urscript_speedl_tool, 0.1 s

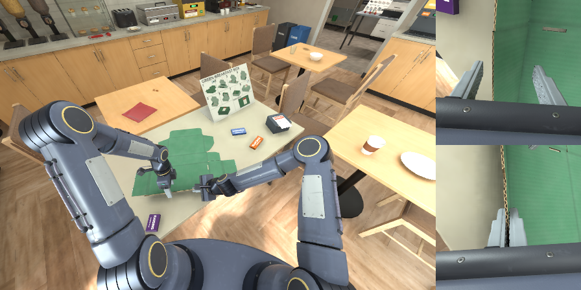R -108 736 366, -66 70 27, -13 -46 88, 3. L -221 714 357, 6 98 -17, -12 17 98, 64. Base. Camera 779, 0 75 66, 100 0 0

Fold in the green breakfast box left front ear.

speedl(in_tool([0.004, 0.054, -0.002, 0.72, 0.01, 0.57]), a=5) # right
rq_move(255) # right
speedl(in_tool([0.116, -0.010, -0.102, -0.28, -0.23, -0.03]), a=5) # left
rq_move(106) # left
set_base([0.000, 0.000, 0.00])
